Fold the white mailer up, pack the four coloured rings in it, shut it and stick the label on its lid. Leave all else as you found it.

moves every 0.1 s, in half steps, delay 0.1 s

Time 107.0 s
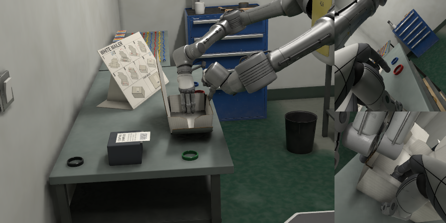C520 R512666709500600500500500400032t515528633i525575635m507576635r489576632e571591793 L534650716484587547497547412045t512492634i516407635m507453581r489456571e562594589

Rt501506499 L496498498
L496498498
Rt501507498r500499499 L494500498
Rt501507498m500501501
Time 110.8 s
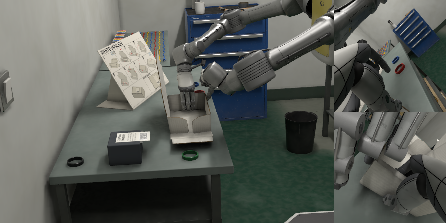C520 R512664712500600500499500400003t517543632i525562634m507563634r489564630e571590794 L532650716485587547497547412042t512488634i516407635m507453581r489456571e561593590

Rt501534482 Lt499504500
Rt501534482
Rt501534482r500496499 Lt499505499
Rt500534482 L502490498t499506499
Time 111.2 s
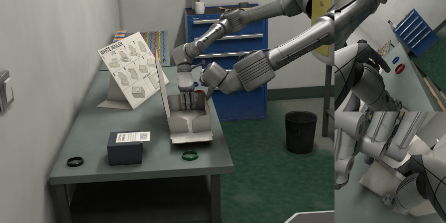C520 R512664712500600500499500400003t517542633i527561634m507562635r489564630e571590794 L532650716485587547497547412041t512488634i516407635m507453581r489456571e561593590

R504498498t500534482 L506468498
R504500500t500534482r500496498 L506450496500500504500t499505500
R504502500t500534482 L492446492500498508500t500502500
R504502500t500534482 L476462488502494514500t500500501
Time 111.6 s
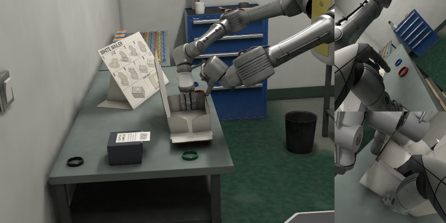C520 R512665712501600500499500400003t517542633i527561634m507562635r489563630e571590794 L532642716483587547496547412047t511493633i516407635m507453581r489456571e560590589

Rt500535482 L466492482502492520500t500499501
Rt500535482r500497499 L470522482502492520500t500498501
Rt500535482 L482542488
R502498498t500535481 L498552496500498504500
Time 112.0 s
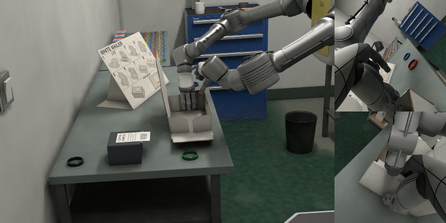C520 R513665712500600500499500400003t517542633i527561634m507562635r489563630e572590794 L525643712470583546495547412046t512493634i516407635m507453581r489456571e563594586

Rt499535481 L502554500
Rt499535481 L502544500500500502500
Rt499535481 L504522498
Rt499535482
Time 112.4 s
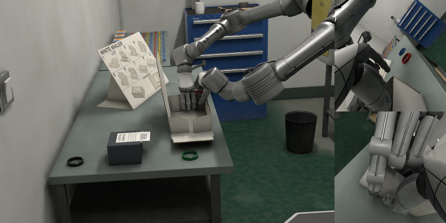C520 R512665712500600500499500400003t517542633i528561634m507562635r489563630e572590794 L525653712469583546495547412045t512492634i516407635m507453581r489456571e567604587

Rt499535482i494482492
Rt499535482
Rt499534482
Rt498533483i498482492m499490496 L502500500
